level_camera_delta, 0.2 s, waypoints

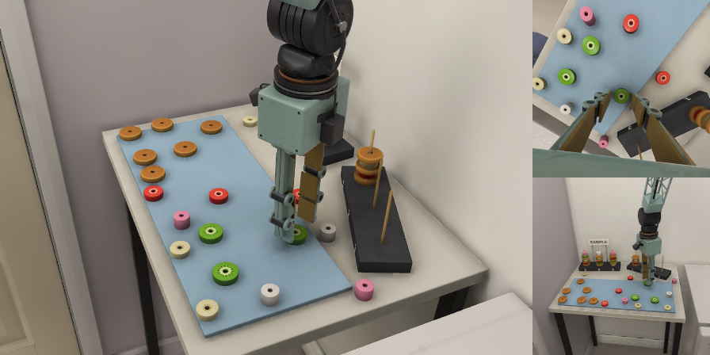R 63 604 731, 0 100 0, 61 0 79, 53. Camera 659, 1 58 81, 100 -2 0

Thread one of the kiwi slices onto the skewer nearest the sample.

R500516500500500500487
